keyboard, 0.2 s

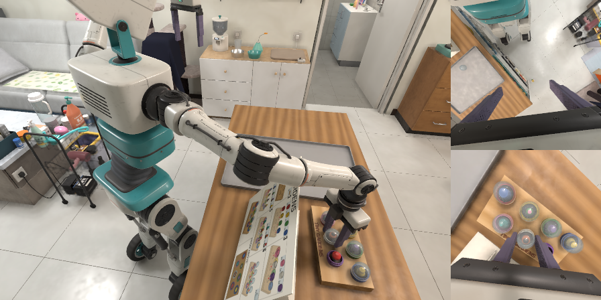R 345 729 454, 0 100 0, 33 0 -94, 48. L -159 313 1140, 0 100 0, -77 0 64, 128. Base. Camera 781, 0 63 78, 100 0 0

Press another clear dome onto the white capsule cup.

R> z11
